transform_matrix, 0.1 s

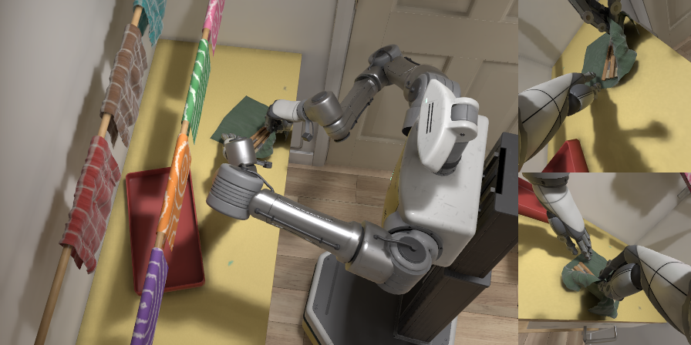R 480 -241 841, 13 -2 -99, 97 -21 13, 0, tips 19 51 131, 26 61 135, 6 56 134, -11 55 132. L 582 -104 785, 17 23 -96, -28 95 18, 40, tips 30 -105 101, 29 -156 104, 5 -165 110, -19 -156 105. Base. Camera 265 745 2441, 13 -46 -88, -96 -27 0
right matrix: 0.209 0.969 0.133 0.480 0.978 -0.207 -0.024 -0.241 0.005 0.135 -0.991 0.841; gripper: 0.000; thumb: 0.019 0.051 0.131; index: 0.026 0.061 0.135; middle: 0.006 0.056 0.134; ring: -0.011 0.055 0.132
left matrix: -0.947 -0.276 0.166 0.582 -0.235 0.945 0.226 -0.104 -0.219 0.175 -0.960 0.785; gripper: 0.040; thumb: 0.030 -0.105 0.101; index: 0.029 -0.156 0.104; middle: 0.005 -0.165 0.110; ring: -0.019 -0.156 0.105
base: 0.000 0.000 0.000

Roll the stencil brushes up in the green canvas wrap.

right matrix: 0.209 0.969 0.133 0.480 0.978 -0.207 -0.024 -0.241 0.004 0.135 -0.991 0.841; thumb: 0.021 0.071 0.122; index: 0.022 0.045 0.129; middle: 0.006 0.052 0.132
left matrix: -0.946 -0.276 0.169 0.582 -0.236 0.946 0.224 -0.103 -0.221 0.172 -0.960 0.778; thumb: 0.030 -0.104 0.101; index: 0.029 -0.157 0.103; middle: 0.005 -0.165 0.111
